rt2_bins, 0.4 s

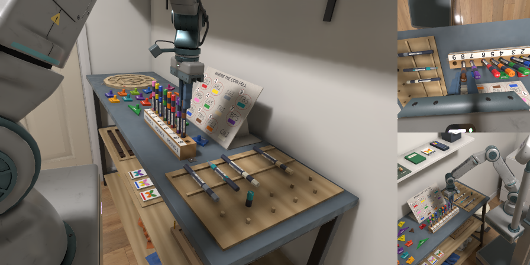R 407 372 154, 0 1 -100, -18 98 1, 13. Base. Camera 202 -280 391, 33 84 -43, 94 -33 7

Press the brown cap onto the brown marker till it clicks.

0 128 128 129 128 128 128 255 128 128 128
